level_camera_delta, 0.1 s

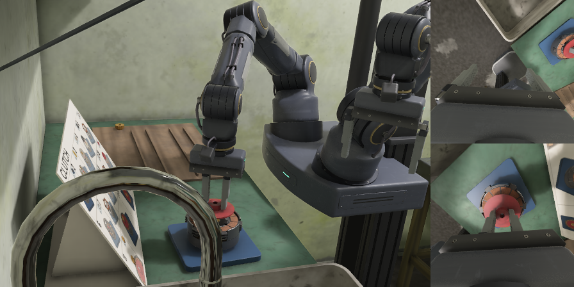R 29 500 926, 0 100 -1, -98 0 19, 28. L 319 332 812, 0 100 0, -88 0 48, 110. Base. Camera 611, 2 37 93, 100 -6 0

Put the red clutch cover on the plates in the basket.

R500513499500500500472 L500500500500500500500 B500500500
